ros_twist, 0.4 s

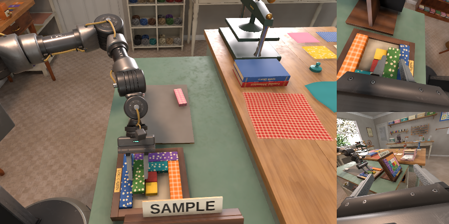R 429 -382 292, 76 65 -7, 65 -75 12, 110. L 555 114 74, 16 -67 -72, -97 -24 0, 36. Base. Camera 708 -221 681, -13 71 -69, 98 17 0

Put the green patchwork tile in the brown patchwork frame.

right_twist: {linear: {x: 0.000, y: 0.000, z: 0.000}, angular: {x: 0.00, y: 0.00, z: 0.00}}
right_gripper: {position: 0.110}
left_twist: {linear: {x: 0.001, y: 0.000, z: -0.015}, angular: {x: 0.00, y: 0.00, z: 0.00}}
left_gripper: {position: 0.000}
cmd_vel: {linear: {x: 0.000, y: 0.000}, angular: {z: 0.000}}
